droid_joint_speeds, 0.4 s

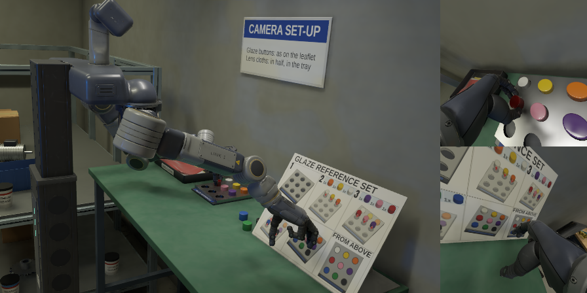R joints 106 96 -111 100 65 -33 46, 379 -562 107, 8 0 -100, 82 -57 7, 83, tips 14 -2 124, 23 95 126, 6 95 126, -10 40 66, -22 39 59. L joints 4 38 -50 83 -12 -103 84, 541 87 37, 9 0 -100, -70 -71 -6, 26, tips 14 -27 124, 24 -68 125, 6 -69 125, -10 -41 59, -22 -41 54. Torso joints 606. Base. Camera -327 -1313 627, 51 82 -26, 86 -51 6

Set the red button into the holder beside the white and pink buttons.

[0.00, 0.00, 0.00, 0.00, 0.00, 0.00, 0.00, 0.14, 0.000, 0.000, 0.000, 0.000, 0.000, 0.000, 0.000, 0.000, 0.000, 0.000, 0.000, 0.000, 0.000, 0.000, 0.000, 0.00, 0.00, 0.00, 0.00, 0.00, 0.00, 0.00, 0.67, -0.002, 0.017, 0.002, 0.001, -0.015, 0.002, 0.000, -0.012, 0.003, 0.000, 0.000, 0.000, 0.000, 0.000, 0.000, 0.000, 0.000, 0.000, 0.000]
